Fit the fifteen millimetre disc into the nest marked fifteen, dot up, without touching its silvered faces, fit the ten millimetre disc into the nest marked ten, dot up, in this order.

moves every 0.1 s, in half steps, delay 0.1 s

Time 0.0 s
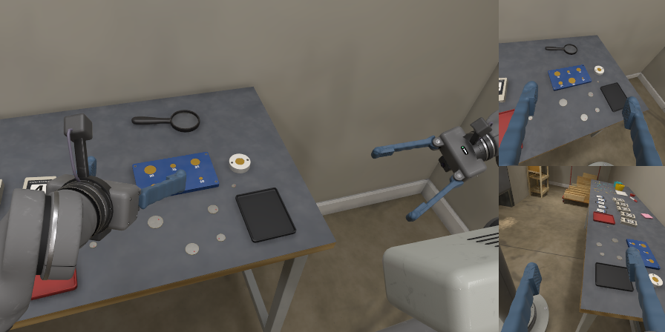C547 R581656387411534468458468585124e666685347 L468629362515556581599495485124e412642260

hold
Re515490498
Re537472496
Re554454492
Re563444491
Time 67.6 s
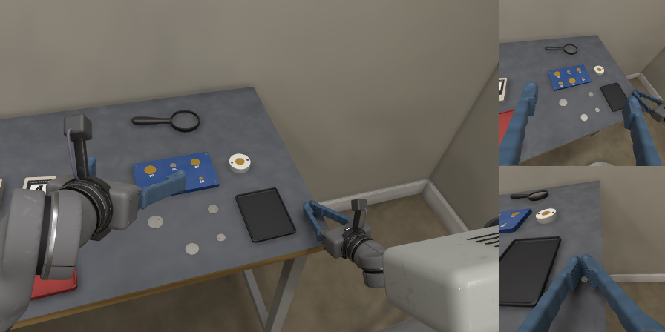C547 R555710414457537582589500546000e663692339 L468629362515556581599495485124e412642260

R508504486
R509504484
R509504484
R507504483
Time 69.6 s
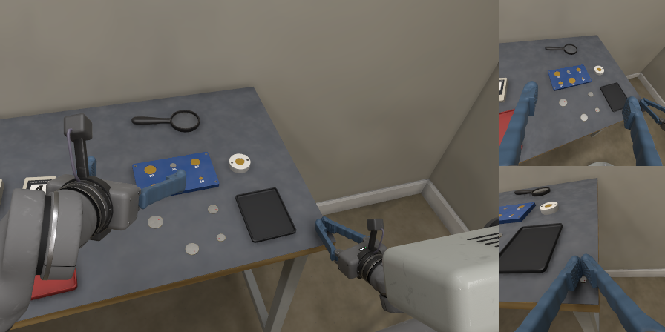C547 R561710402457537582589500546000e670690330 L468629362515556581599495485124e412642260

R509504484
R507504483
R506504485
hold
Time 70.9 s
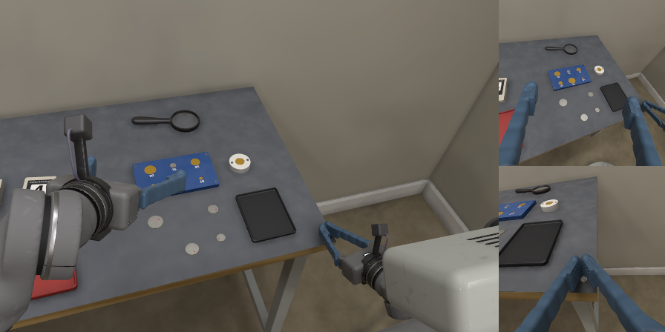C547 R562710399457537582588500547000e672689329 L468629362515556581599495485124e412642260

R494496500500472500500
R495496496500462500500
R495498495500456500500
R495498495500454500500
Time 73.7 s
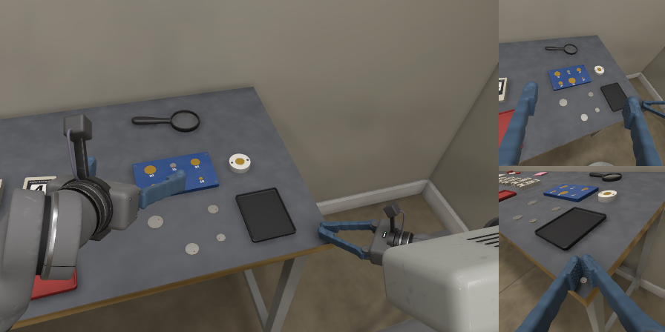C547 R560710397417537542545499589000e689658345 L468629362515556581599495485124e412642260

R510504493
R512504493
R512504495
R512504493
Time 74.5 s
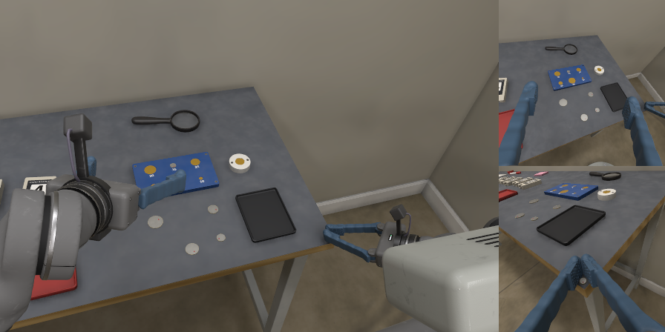C547 R563710396417537541545500590000e691656343 L468629362515556581599495485124e412642260

hold
hold
hold
R505502497
R507502496
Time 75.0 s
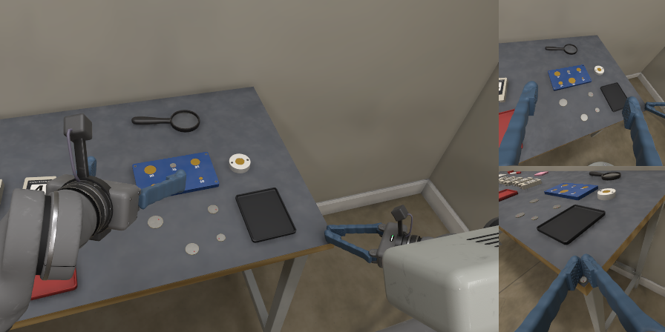C547 R564710395417537541545500590000e691656342 L468629362515556581599495485124e412642260

R507502496
R507502496
R507502496
R507502496
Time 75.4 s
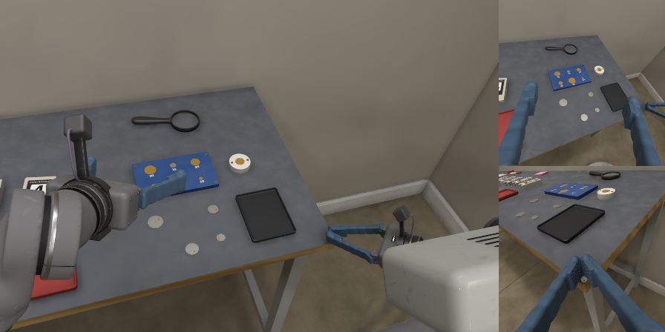C547 R565710395417537541545500589000e692655341 L468629362515556581599495485124e412642260

R507502496
hold
hold
hold
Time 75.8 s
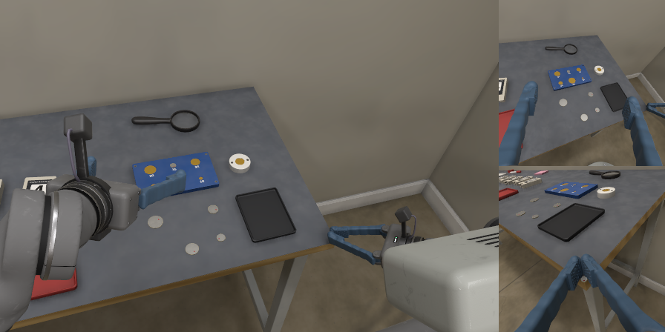C547 R565710394417537541545500590000e692654341 L468629362515556581599495485124e412642260

R500498500500500500516
R500496500
hold
R500496500
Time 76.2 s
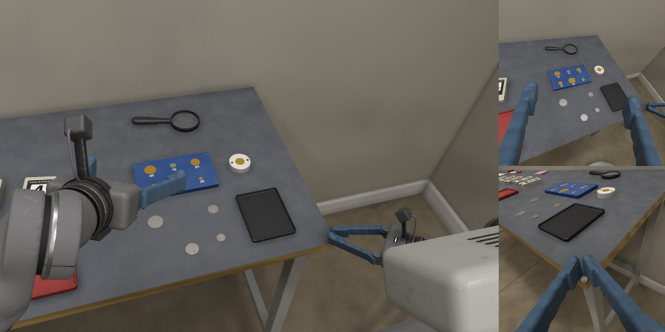C547 R566710394417537541545500590013e693654341 L468629362515556581599495485124e412642260

R500496500
hold
hold
hold
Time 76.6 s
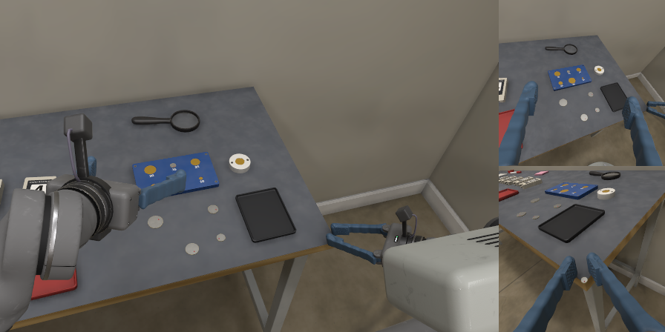C547 R566709394417537541545500590016e693654341 L468629362515556581599495485124e412642260

R502500499501500502500
R505500497503500505500
R510500494504498509500
R514502496506500510500
R514506496504500507500
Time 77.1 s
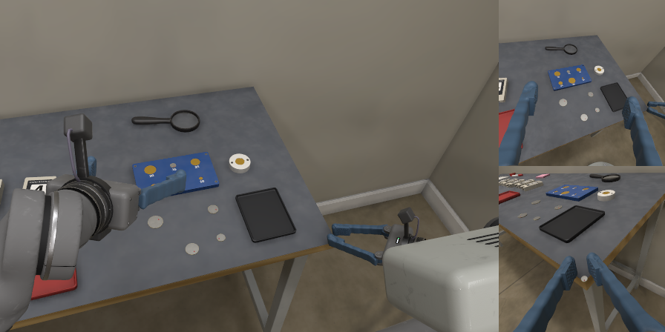C547 R566709394416535541544500590016e693656338 L468629362515556581599495485124e412642260

R509510496
R502510499
R500508500
hold
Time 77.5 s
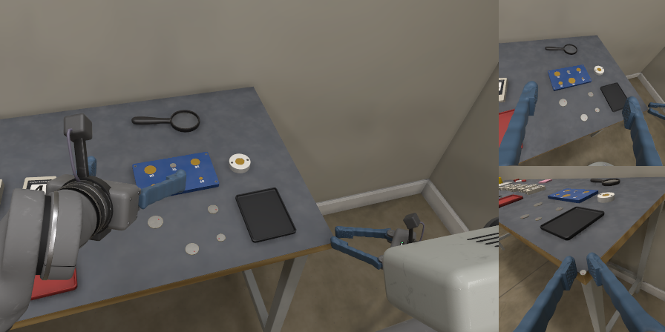C547 R568710393415531542544500590016e694660331 L468629362515556581599495485124e412642260

hold
hold
R500500500500500500492
hold
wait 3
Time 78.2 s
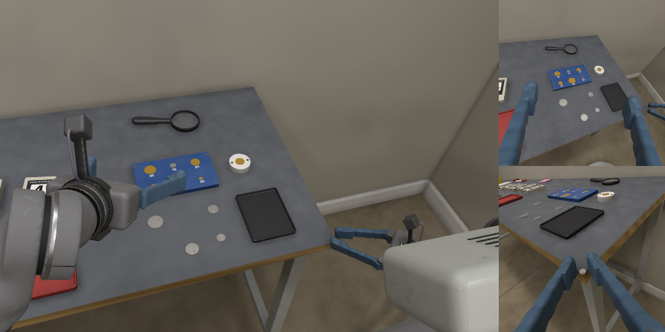C547 R568711393415531542544500590016e694661331 L468629362515556581599495485124e412642260

hold
hold
hold
hold
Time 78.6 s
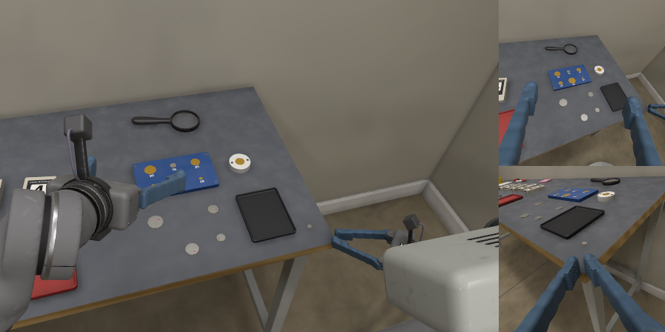C547 R568711393415531542544500590006e694661331 L468629362515556581599495485124e412642260

R499498502
R499492502500500500495
R497484503
R490476506500500500494
R473474513
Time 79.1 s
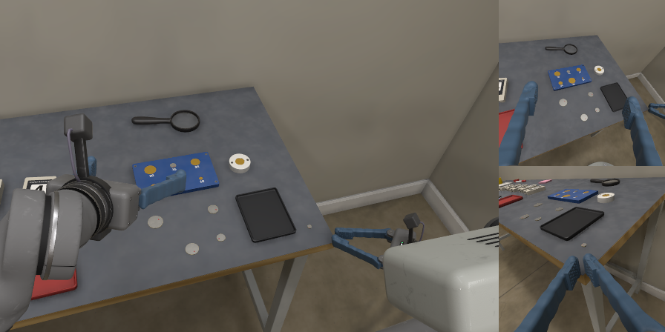C547 R568710393415531542544500590005e694660332 L468629362515556581599495485124e412642260

R456476523499500498500
R443486534497500495500e464492581
R437496540496500491500e455498587
R438506536496500491500
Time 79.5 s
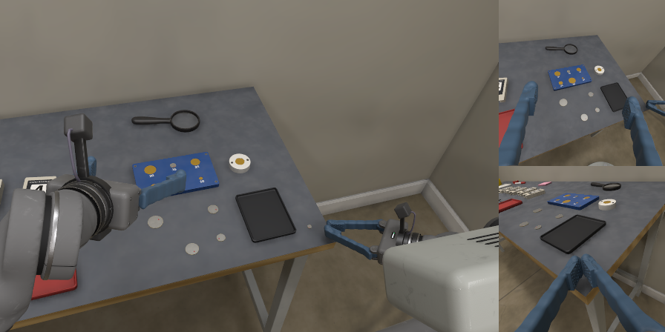C547 R561706397415532542544500590000e691657342 L468629362515556581599495485124e412642260

R445510532496500493500
R460512522497500495500
R477512514
hold
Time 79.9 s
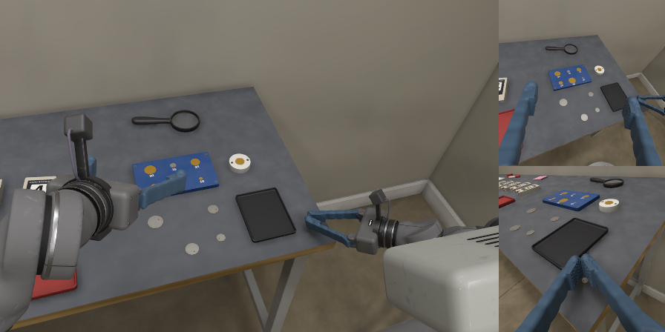C547 R552707403417537541544500590000e683659353 L468629362515556581599495485124e412642260

R498504501
hold
hold
R500504500
R500506500
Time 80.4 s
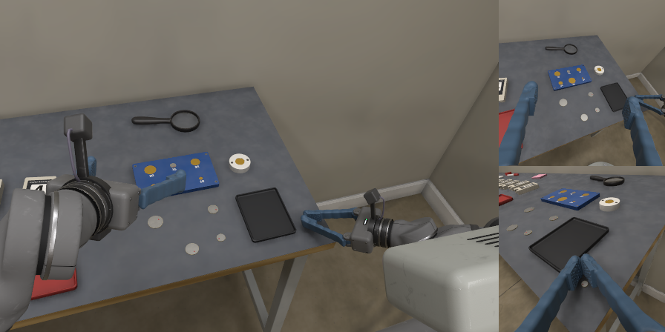C547 R550708404417537541544500590000e681660354 L468629362515556581599495485124e412642260

R502510501
R502510501
R501510498
R501508498
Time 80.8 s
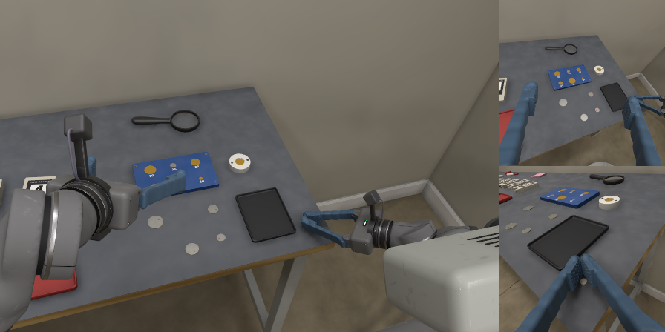C547 R550710404417537541544500590000e681661354 L468629362515556581599495485124e412642260

hold
R500504500
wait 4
R502504499
R505504497
R510504494
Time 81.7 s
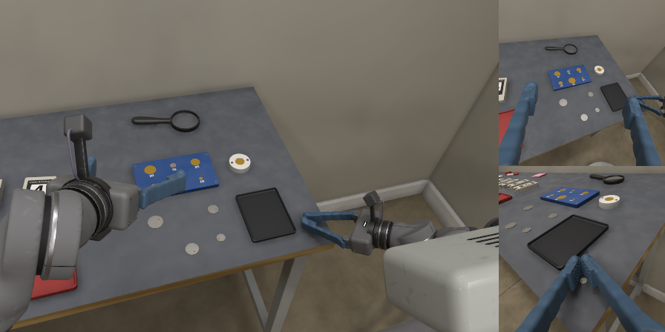C547 R550710404417537541544500590000e681661354 L468629362515556581599495485124e412642260

R513504491
R515504490
R515504490
R515504492
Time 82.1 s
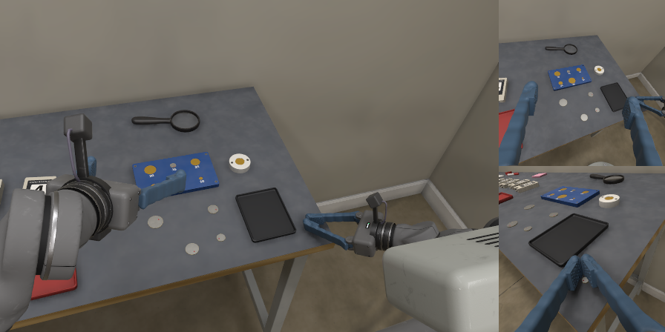C547 R552710402417537541544500590000e682661352 L468629362515556581599495485124e412642260

R517504490
R517504490
R515504490
R515504490
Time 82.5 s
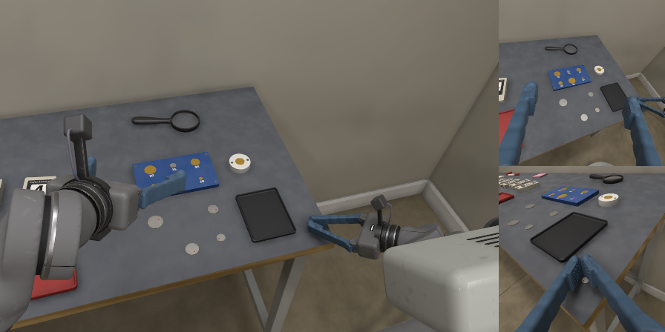C547 R554710401417537541544500590000e684660350 L468629362515556581599495485124e412642260

R516504488
R515504490
R517504490
R517504490
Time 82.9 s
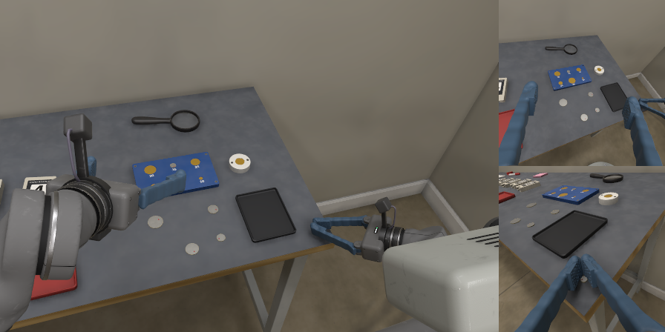C547 R556710400417537541544500590000e686660349 L468629362515556581599495485124e412642260

R515504490
R515504490
R515504492
R515504490
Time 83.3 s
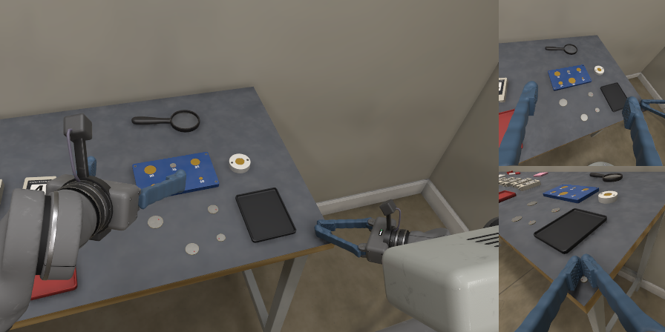C547 R558710398417537541544500590000e688658347 L468629362515556581599495485124e412642260

R515504490
R515504492
R513504491
R512504493
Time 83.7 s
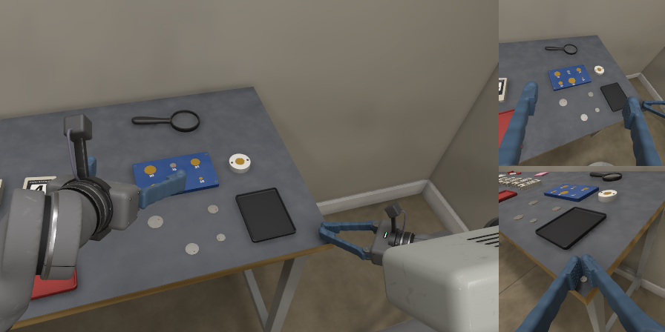C547 R561710397417537541544500590000e689657345 L468629362515556582599495485124e412642260

R512504493
R514504494
R515504492
R512504493
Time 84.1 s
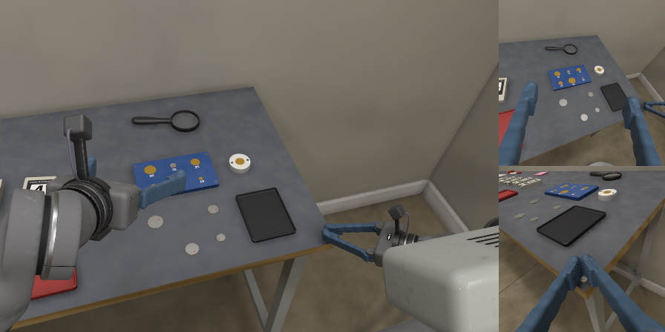C547 R562710396417537541544500590000e690656343 L468629362515556581599495485124e412642260

hold
hold
hold
R505504497
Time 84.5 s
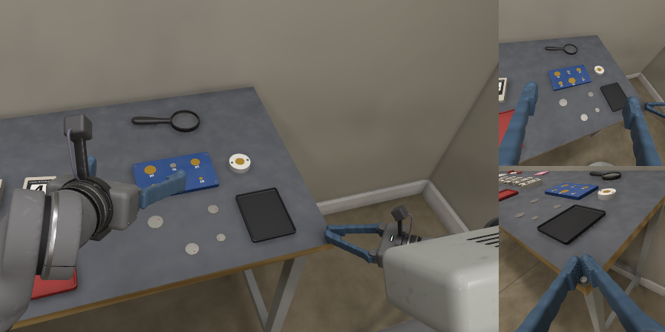C547 R564710395417537541544500590000e691656342 L468629362515556581599495485124e412642260

hold
R507502496
R507504496
R507504496
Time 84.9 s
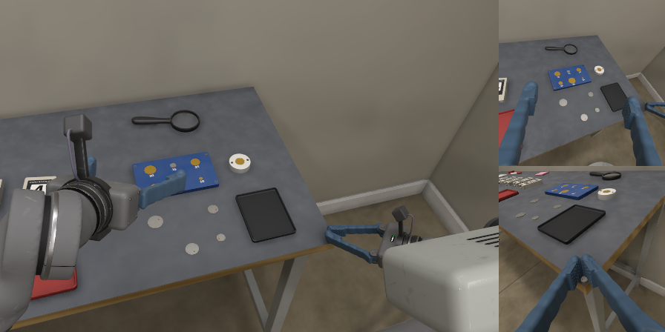C547 R564710395417537541544500590000e692656341 L468629362515556581599495485124e412642260

R507502496
R507504496
R507504498
R505504497
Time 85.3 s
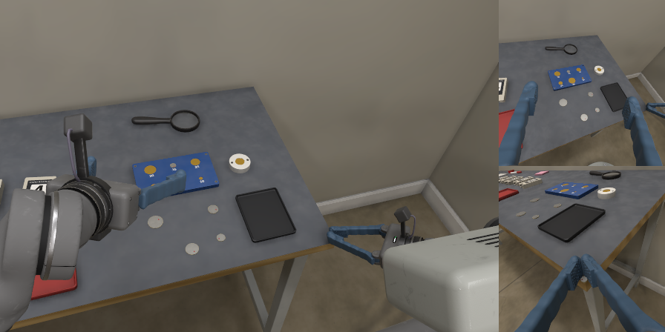C547 R565710394417537541544500590000e692655341 L468629362515556581599495485124e412642260

R505502497
R504500499
R502498501501500498516
hold
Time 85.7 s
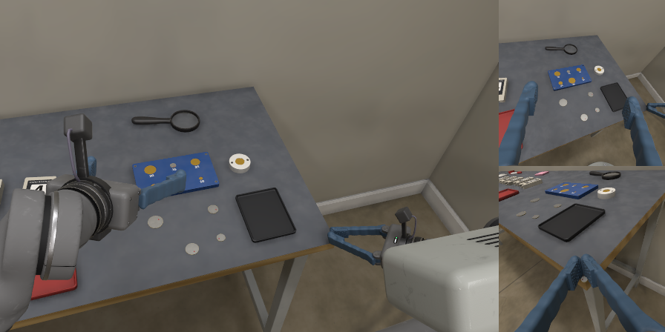C547 R565710394417537541544500590000e693655340 L468629362515556581599495485124e412642260

R500496500500500500500
R500496500
R500496500
hold
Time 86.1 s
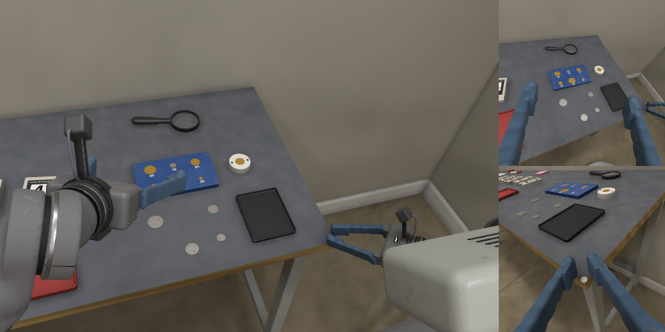C547 R566709394417537541544500590016e693654341 L468629362515556581599495485124e412642260

R500498500
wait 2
R502500499
R505500497
R510502494
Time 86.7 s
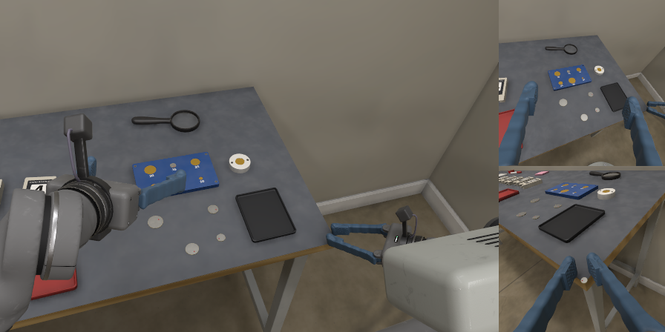C547 R566709394417537541544500590016e693654341 L468629362515556581599495485124e412642260

R512504493
R510506494
R505508497
R502508501
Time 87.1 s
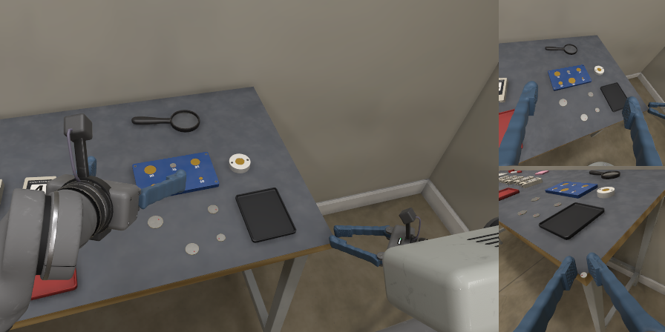C547 R568710393417537541544500590016e694653339 L468629362515556581599495485124e412642260

R500508500
R500506500
hold
hold
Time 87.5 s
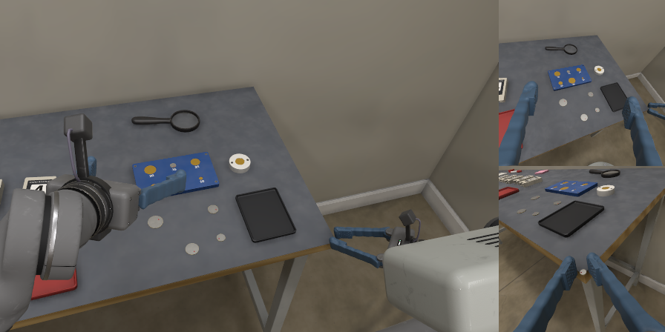C547 R568711393417537541544500590016e694655338 L468629362515556581599495485124e412642260

hold
R500500500500500500495
hold
hold
hold
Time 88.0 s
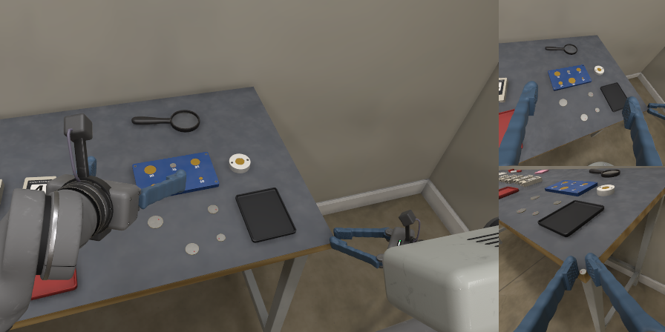C547 R568711393417537541544500590011e694655338 L468629362515556581599495485124e412642260

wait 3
R502500501500500500503
R502500501500500500503
R500500500500500500503
R500500500500500500495
hold
hold
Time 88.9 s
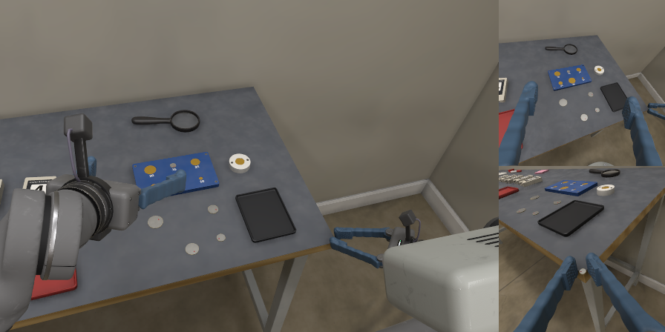C547 R568711393417537541544500590014e694655338 L468629362515556581599495485124e412642260

hold
hold
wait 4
R500498500
R500494500
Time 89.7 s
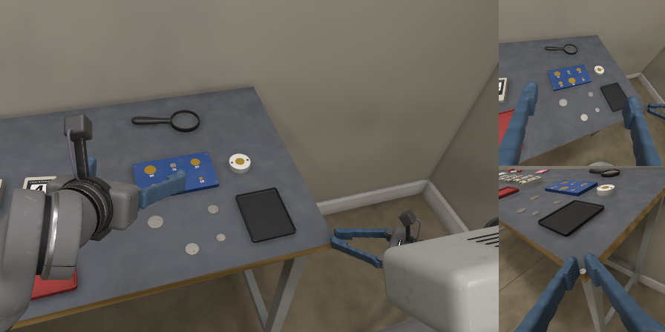C547 R568711393417537541544500590009e694655338 L468629362515556581599495485124e412642260

R500490500
R498488501
R490484506
R483482508
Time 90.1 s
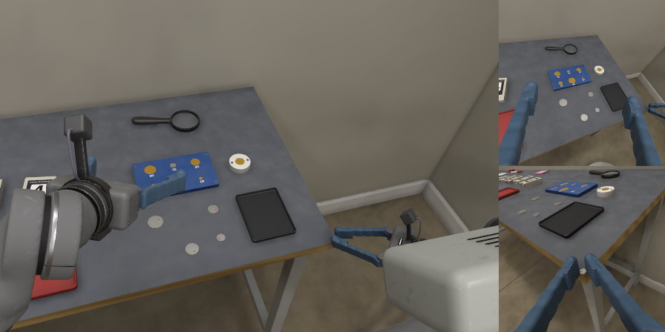C547 R568710393417537541544500590009e694653338 L468629362515556581599495485124e412642260

R481482509
R483488508
R488492505
hold
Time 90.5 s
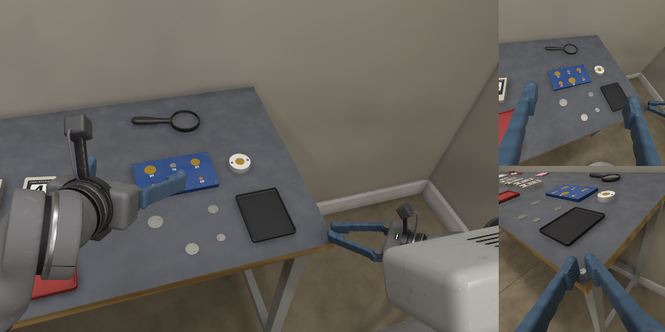C547 R565707395417537541544500590009e693652342 L468629362515556581599495485124e412642260

hold
R500500500
hold
R500500500
R493496504
R483490508
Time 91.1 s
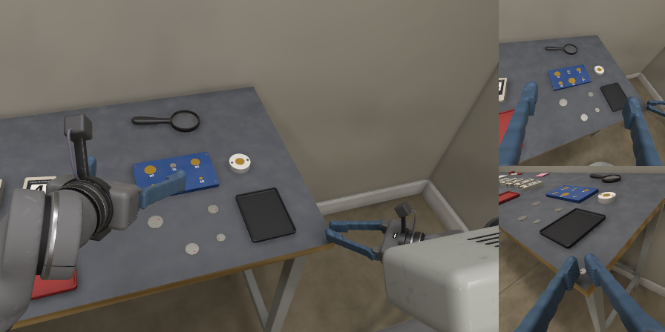C547 R564707395417537541544500590009e692652343 L468629362515556581599495485124e412642260

R467482515
R450474523
R433466533
R420464540
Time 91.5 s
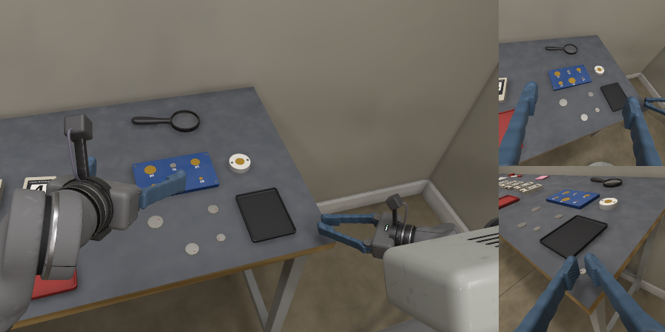C547 R558703398417537541545500590009e689653347 L468629362515556581599495485124e412642260

R409466543499500498500
R401474547497500495500
R395482549498500493500
R392488552498500493500
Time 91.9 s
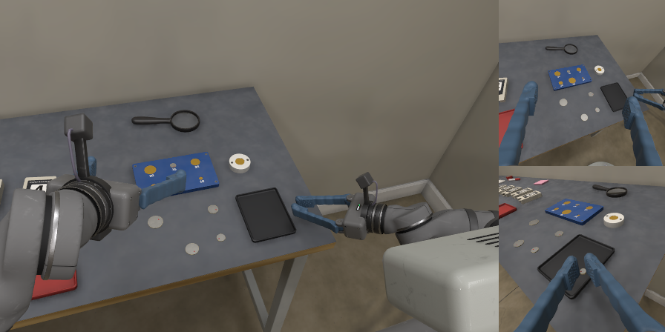C547 R541698406417539541544500590009e678657361 L468629362515556581599495485124e412642260

R390492552498500493500e394520574
R390494552497500495500
R390498552
R390504552499500498500
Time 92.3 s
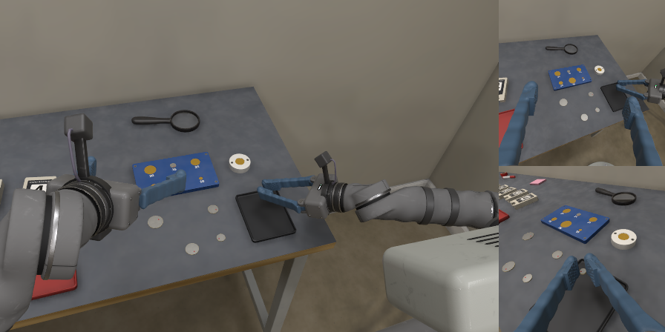C547 R522696415419542540544500590009e660660374 L468629362515556581599495485124e412642260

R389508554
R390514552
R392518552501502502500
R397520548
